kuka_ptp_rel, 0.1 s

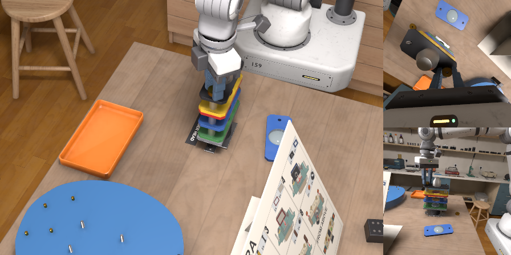R joints 6 21 84 0 78 -138, 561 -55 196, 0 0 -100, 74 68 0, 23. Torso joints 400. Camera 1325 142 1011, -61 -19 -76, -32 95 2

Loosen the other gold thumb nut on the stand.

PTP_REL {A1 -0.02, A2 -0.03, A3 0.03, A4 -0.03, A5 -0.06, A6 -10.55}
GRIP(33.1)
